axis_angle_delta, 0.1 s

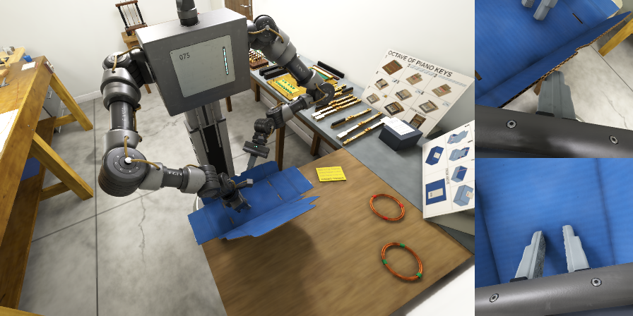R 433 -35 838, 0 43 -90, 100 -1 0, 24. L 302 52 868, 46 -68 -57, -77 -63 11, 0. Base. Camera 887 -210 1632, -64 24 -73, 44 89 -10

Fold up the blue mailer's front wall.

right position: -0.2 0.0 -1.3; rotation: -0.61 0.74 0.27 0.6; gripper: 2.4
left position: 2.6 -0.1 1.4; rotation: 0.51 -0.23 -0.83 7.2
base: 0.0 0.0 0.0
